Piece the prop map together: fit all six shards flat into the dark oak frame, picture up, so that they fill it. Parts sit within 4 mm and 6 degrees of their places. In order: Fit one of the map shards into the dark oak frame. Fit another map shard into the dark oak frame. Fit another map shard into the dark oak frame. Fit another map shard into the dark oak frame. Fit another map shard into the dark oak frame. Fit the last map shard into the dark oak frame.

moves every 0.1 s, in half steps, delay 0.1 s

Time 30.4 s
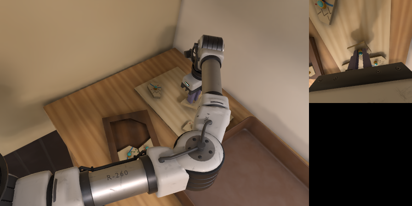C551 R546672391500600500582500558013e526609304

R428470468499586501500
R417486462500588503500
R409496460500586503500
R408500459499586501500
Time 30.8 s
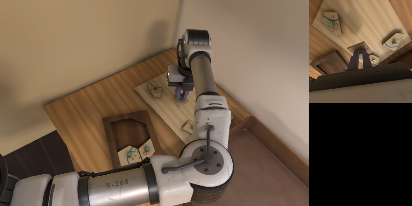C551 R529665384500600501600500492013e528604293

R408502459499588501500
R408502459500588503500
R408500459500588503500
R408500459499588501500
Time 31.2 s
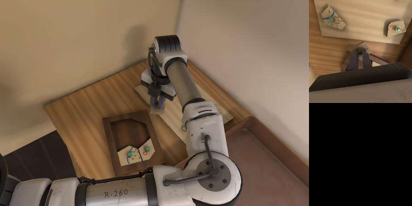C551 R509665375500600501574500433013e528600287

R411504462499588501500e497484494
R419506465499588501500e499490496
R434510470499588501500
R446512477500584500500
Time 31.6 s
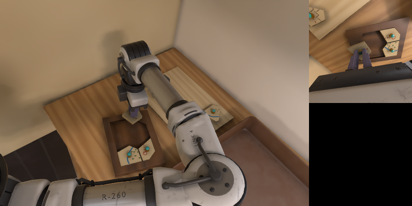C551 R493665368500600500526500403013e527597286

R462516484500566500500
R479516490500544503500
R493516496500522503500
R499514499
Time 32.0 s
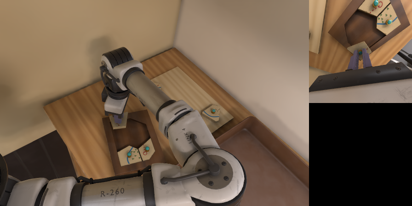C551 R484669364500600500475500403013e527596286

R500510500
R500506500
hold
hold
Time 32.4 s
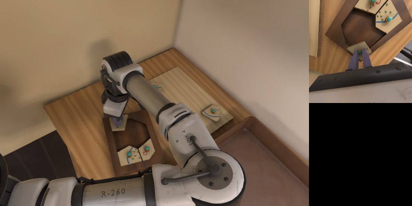C551 R484671364500600500474500403013e527596287

hold
R504504501
R506510503
R504514501500498500500
R501512501
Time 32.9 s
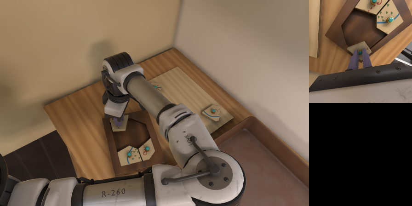C551 R485672365500600500474500403013e527597287

R500512500
R499512499
R497512500
R497510503
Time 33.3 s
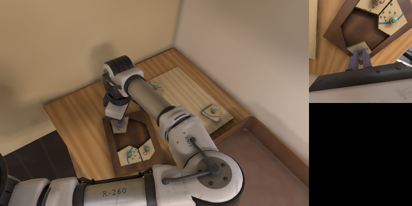C551 R485675365500600500475500403013e528599287

R497508503
R496506501
R497504500
R499504501
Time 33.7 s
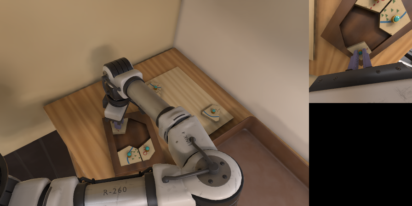C551 R484677365500600500475500403013e528599288

hold
hold
R500502500500500500510
R500502500500500500509
hold
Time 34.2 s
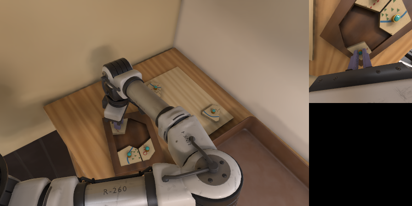C551 R484677365500600500475500403013e528599289

hold
hold
hold
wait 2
R500488500500500500506
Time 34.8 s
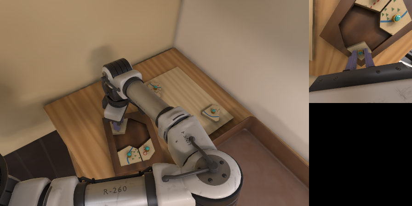C551 R484677365500600500475500403022e528599289

R501474501
R508462514
R518458530500498500500
R538468555500496500500
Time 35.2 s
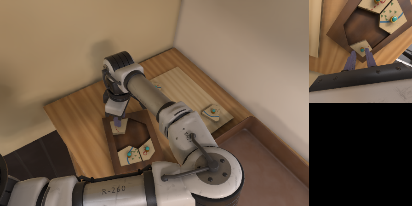C551 R486670368500600500476500403028e527596289

R554480579500496500500
R564492595501494499500e493516561
R569498600501494499500
R569500600501496499500
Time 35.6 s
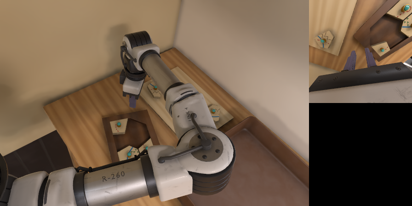C551 R497667384500600500479500402028e526597298

R565502593501496499500
R555506581501494499500
R544510564501494499500
R530516544
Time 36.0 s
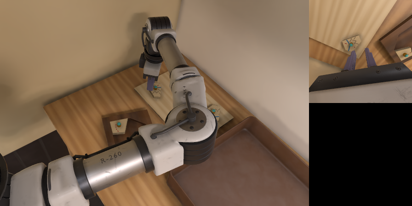C551 R511668404500600500483499401028e521602315

R518518527501498499500
R508516511
R503514503
R500512500
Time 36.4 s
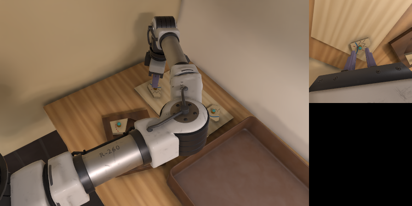C551 R514671408500600500484500401028e520604318

R500508500
hold
hold
hold
R503510500
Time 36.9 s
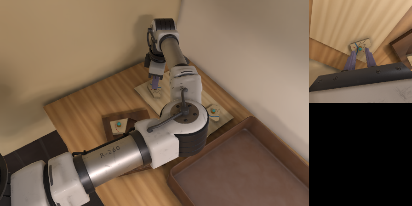C551 R514673408500600500484500401028e520604318

R504522501
R503524503
R501518501
R500514500
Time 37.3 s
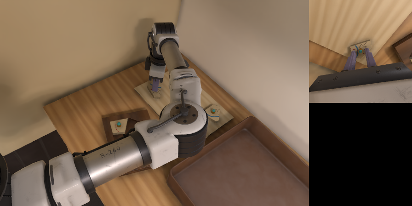C551 R514677408500600500484500401028e520607319

R500510500
hold
hold
R500500500500500500472
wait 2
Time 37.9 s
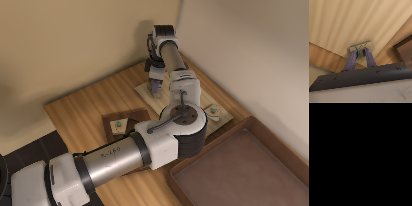C551 R514678408500600500484500401028e520607319

hold
hold
hold
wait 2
R500488500
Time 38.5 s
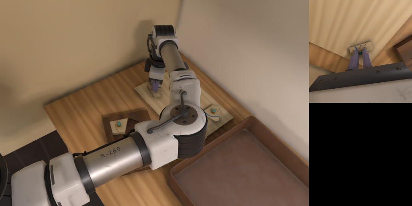C551 R514678408500600500484500401013e520607319

R501476499500496500500
R500460494500482500500
R497448486500464500500
R489450458500440500500
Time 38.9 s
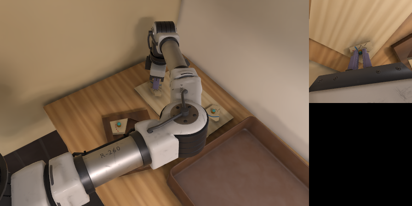C551 R514672407500600500493500400013e520603317

R480460426500422500500
R477476404499416499500
R474490393497414500500
R472500387497412500500e523506398
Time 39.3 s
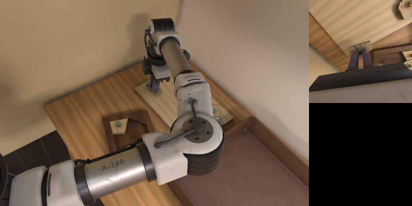C551 R510665391501600501548500412013e526599299

R472502387499414501500
R473504391499414501500
R474506398499414501500
R479510414497414500500
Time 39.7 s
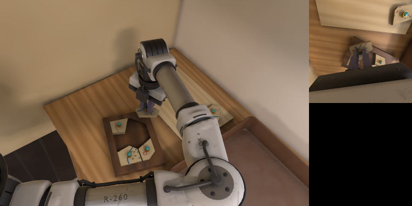C551 R504665367501600501592500460013e528601278

R483514432497416500500
R489516455499434501500
R493518473499458501500
R496518487499478501500
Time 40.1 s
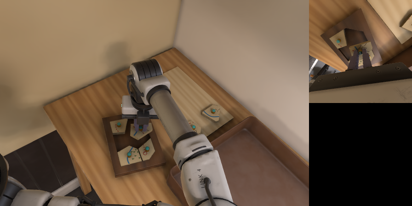C551 R501668354500600500599500513013e528603268

R499514496
R500510500
hold
R500502500
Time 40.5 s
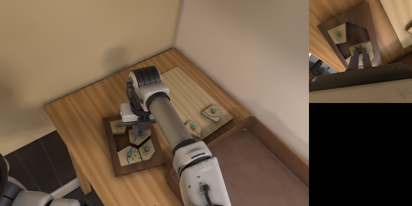C551 R501671353500600500598500519013e528605268

hold
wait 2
R500506500
R499512499
R499514499500502500500
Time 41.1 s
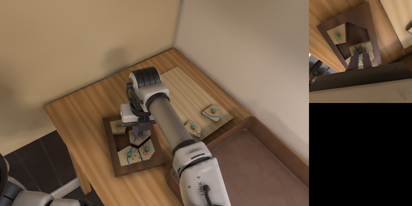C551 R501672353500600500598500519013e528605268

R499512499
R500512500
R500512500
R503512500
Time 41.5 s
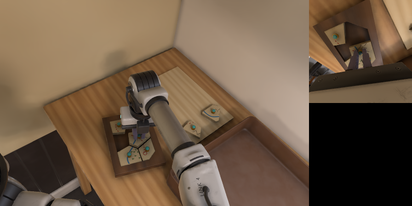C551 R501675353500600500598500518013e528607268

R504510499
R504508499
R501506499
hold
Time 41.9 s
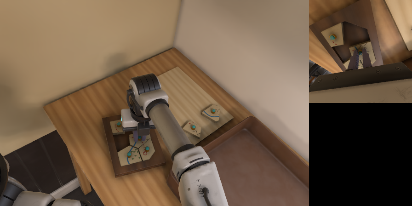C551 R501677353499600500598501518013e528608268

R500504500
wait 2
R500502500500500500510
R500502500501500499509
hold
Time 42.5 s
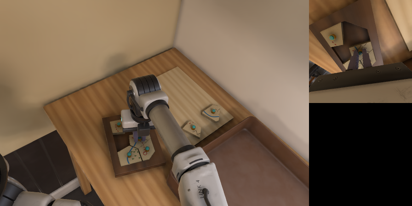C551 R501677353499600500598501518013e528608268

hold
hold
hold
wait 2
R500490500499500501506
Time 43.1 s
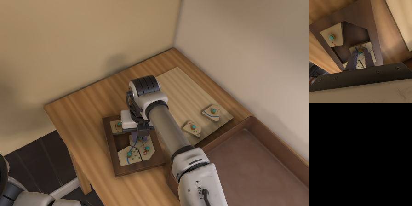C551 R501677353500600501598500518022e528608268

R503478500
R511464506500498500500
R524458513
R551464525500496500500
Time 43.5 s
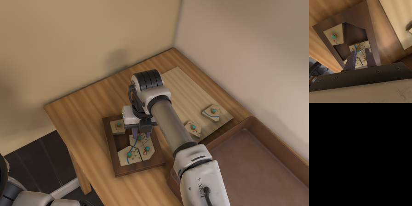C551 R504670354500600500598500519028e528604268

R578478538500494500500e503500517
R595490547501492499500e503506531
R600496549e504510538
R605498551500494500500
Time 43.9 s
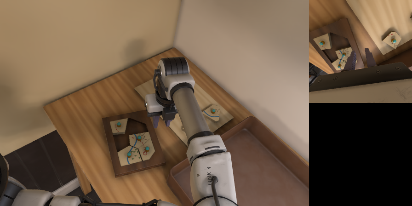C551 R523667363500600500597500523028e529605274

R605500551500492500500
R605502551500494497500
R605500551500494497500
R602500548501494499500
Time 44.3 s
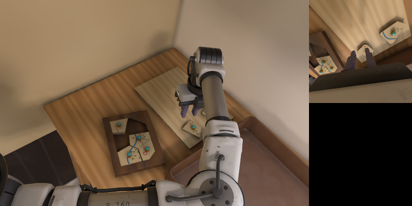C551 R542667373499600499596501527028e529606283

R595502547501494499500
R579506540501494496500
R562510531501494496500
R545516520501494499500
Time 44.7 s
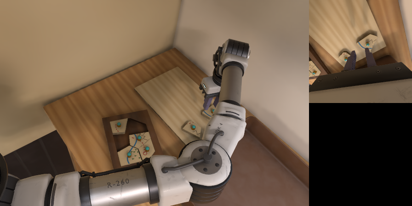C551 R561668382499600500595501532028e527608298

R527518513
R513518507
R506514503500500497500
R500510500
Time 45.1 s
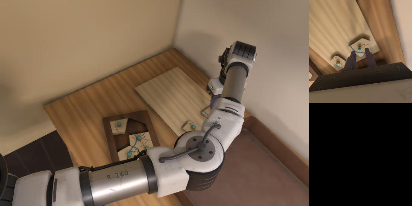C551 R566672384500600500594500534028e526610304

R500506500
R500504500
hold
hold
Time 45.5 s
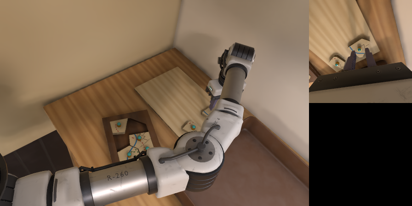C551 R566673384500600500594500534028e526611304

hold
R494504500
R490508499
R493516499
R499520499
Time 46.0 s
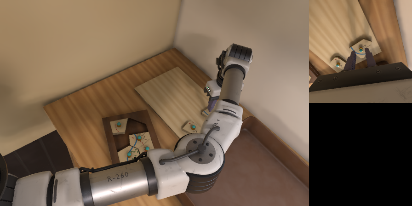C551 R565674384500600500594500534028e526611303

R500520500
R500516500
R500510500
R501506499
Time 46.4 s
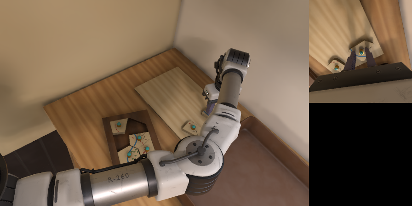C551 R565678384500600500594500534028e526613303

hold
R500502500
R500500500500500500472
hold
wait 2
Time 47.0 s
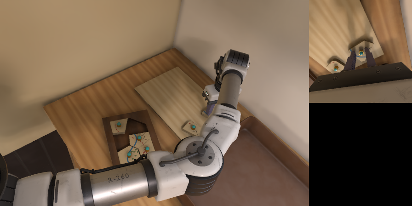C551 R565679384500600500594500534027e526613303

hold
hold
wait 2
R500490500
R499476501500502500500
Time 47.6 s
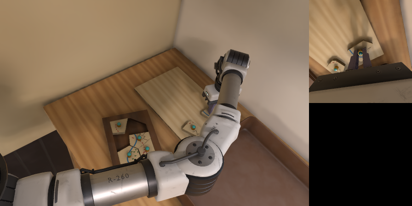C551 R565679384500600500594500534013e526613303

R494458500500508500500
R484446496500516500500
R458448486500528500500
R426460477500536503500
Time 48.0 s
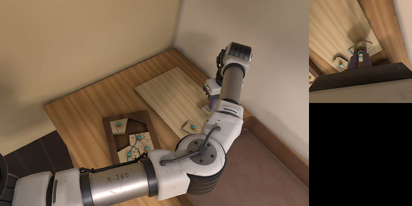C551 R562669383501600500597499525013e527607299

R402478470500540503500
R391492468499540501500
R385500468499540501500
R384500466500542503500
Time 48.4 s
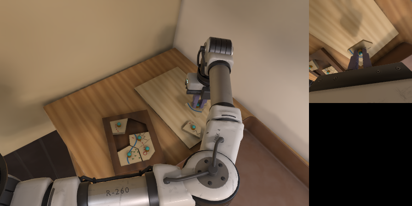C551 R544665378501600500600499500013e528604289

R385500465500542503500e501498462
R385502465499540501500
R390504469499540501500
R397504470500540503500
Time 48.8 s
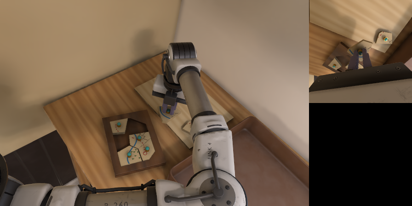C551 R517665370501600500594499466013e528602281

R412508475500540503500
R431512479499540501500
R453518487499530501500
R473520493500520500500
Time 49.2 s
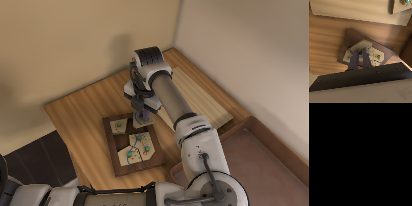C551 R501666365500600500582500443013e528600280

R489518497
R496514499
R500508500
R500504500
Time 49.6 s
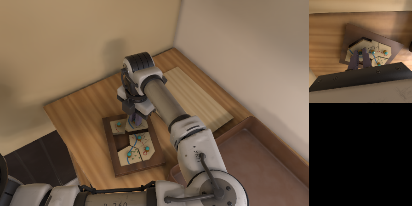C551 R497670364500600500577500436013e528601280

R500502500
hold
hold
R503506500500502500500
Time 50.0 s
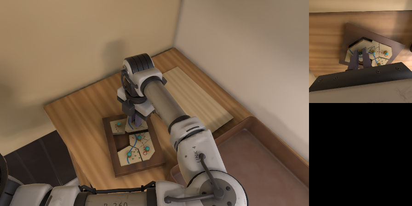C551 R497671364500600500577500436013e528602280

R504512501
R503514500
R500512500
R500512500
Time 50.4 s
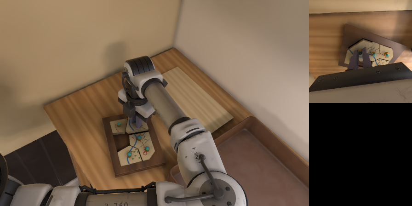C551 R498673364500600500576500435013e528603281

R500512500
R501512501
R501510504
R501508504
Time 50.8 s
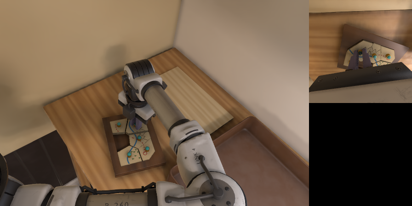C551 R498676365500600500576500435013e529604281

R501506501
R501504501
R501504501
hold
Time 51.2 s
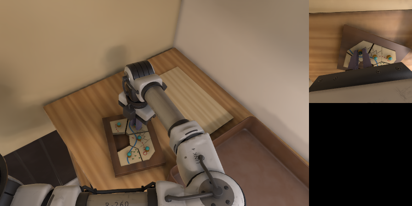C551 R498677365500600500576500435013e529605281

hold
R501502501501500501510
R501502501501500501509
hold
hold
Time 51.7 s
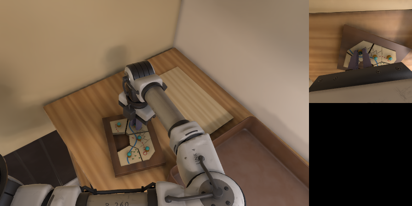C551 R498677365500600500576500435013e529605281

hold
hold
hold
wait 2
R500490500500500500506
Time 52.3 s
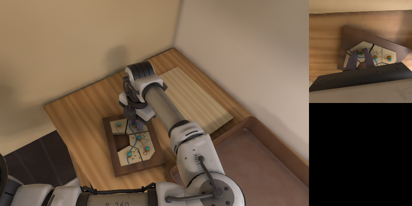C551 R498677365500600500576500435022e529605281

R501478499
R511464500500498500500
R528458500
R558466501500496500500
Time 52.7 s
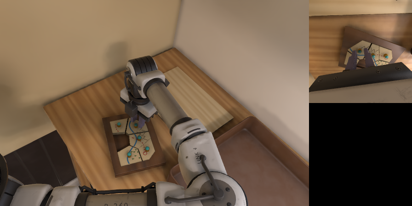C551 R501670365500600500576500436023e528602280

R588478503500494500500
R605490503500494500500
R613496503499496499500
R610500503499496499500
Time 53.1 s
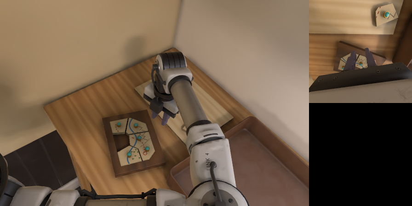C551 R522667365500600500579500439028e528601276

R602504503501494499500
R588508503501494499500
R571510503501494499500
R547514501
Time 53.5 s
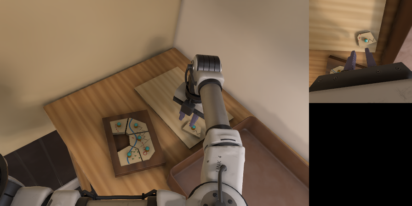C551 R541669366499600500582501442028e529604277

R528516500499498499500
R513516501
R504514501
R500510500
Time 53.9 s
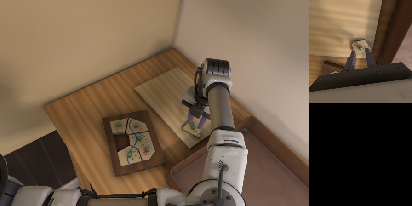C551 R545672366500600499582500443028e529605278

R500506500
hold
hold
hold
R499510501
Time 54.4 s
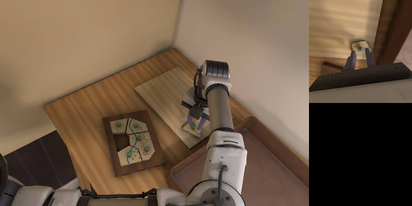C551 R545673366500600500582500443028e529606278

R500520503
R500524503
R501520501
R500514500e500516494
